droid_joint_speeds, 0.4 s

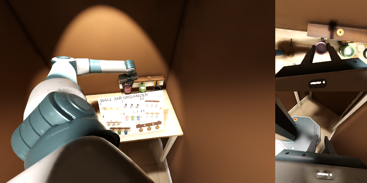R joints -25 41 -39 101 -131 28 -63, 188 -175 701, 18 56 -81, 98 -17 10, 30. L joints 30 73 -48 98 52 -77 96, 508 639 982, 11 32 -94, 94 -33 0, 52. Torso joints 924. Base. Head 48 46. Camera 106 62 1651, 46 52 -72, 75 -66 0

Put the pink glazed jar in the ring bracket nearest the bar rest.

[0.00, 0.00, 0.00, 0.00, 0.00, 0.00, 0.00, 0.76, -0.03, -0.04, -0.01, -0.05, -0.04, 0.04, 0.00, 0.67, 0.000, 0.000, 0.000, 0.000, 0.00, 0.00]
